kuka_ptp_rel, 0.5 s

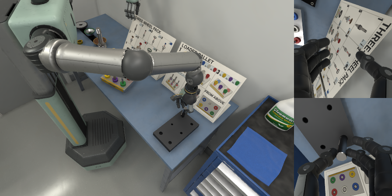R joints 101 33 -126 68 -65 19 27, 636 -330 906, 0 0 -100, -16 99 0, 14, tips 0 -19 146, 23 25 146, 0 12 143, -23 25 146. L joints 143 49 -133 113 -78 30 16, 475 310 1126, -1 -1 -100, 63 78 -1, 50, tips 0 34 145, 23 -33 146, 0 -33 146, -23 -33 147. Torso joints 764. Base. Camera 328 -810 1667, 13 61 -78, 98 -20 0

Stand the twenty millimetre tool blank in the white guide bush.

R: PTP_REL {A1 1.27, A2 0.37, A3 0.26, A4 0.67, A5 -1.16, A6 0.32, A7 -0.14}
R: GRIP(0.4)
R: SET_thumb({thumb_x 0.0, thumb_y 4.1, thumb_z -2.2})
L: PTP_REL {A1 0.06, A2 0.07, A3 0.01, A4 0.10, A5 -0.02, A6 -0.02, A7 0.04}
L: GRIP(49.4)
